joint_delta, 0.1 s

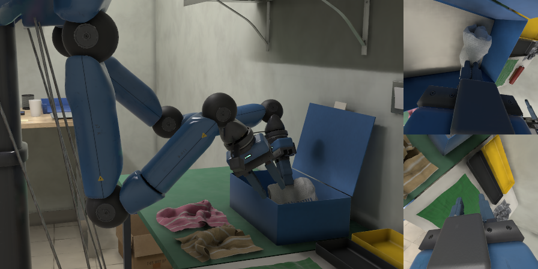R joints 15 -2 139 9 -103 -76, 467 -284 1009, 58 1 -82, 75 -41 52, 38. L joints -11 41 60 27 -93 15, 664 2 929, 4 -47 -88, 0 -88 47, 6. Torso joints 682. Base. Camera -44 -1296 1334, 32 93 -18, 95 -32 0

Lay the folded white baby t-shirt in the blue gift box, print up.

L506500491498501492501 B500500500
